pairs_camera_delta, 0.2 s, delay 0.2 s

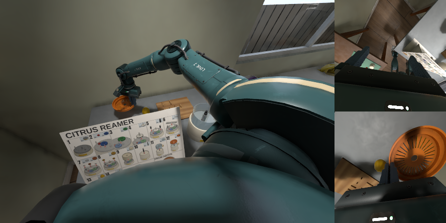R -207 -50 692, 0 68 73, -97 -19 17, 3. L -552 40 141, 0 67 74, 74 -50 45, 110. Base. Head -42 48. Camera 1384, 0 -67 -74

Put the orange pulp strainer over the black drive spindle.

R: position x=+1 y=-1 z=+1 rotation rx=+0.0 ry=-0.4 rz=+0.4 grip=-2 | L: position x=+1 y=-1 z=+0 rotation rx=-0.1 ry=-0.1 rz=+0.1 | base forward=-7 left=-41 turn_left=-5.4
